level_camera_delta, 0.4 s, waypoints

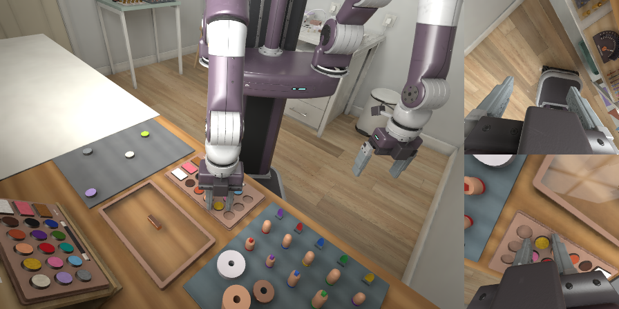R 7 497 393, 0 100 0, -100 0 -2, 35. L 416 440 481, 0 100 0, -100 0 -2, 94. Base. Camera 1265, 5 65 76, 100 -8 0

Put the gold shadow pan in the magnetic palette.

R482503501500500500500 L500500500500500500500 B500500500
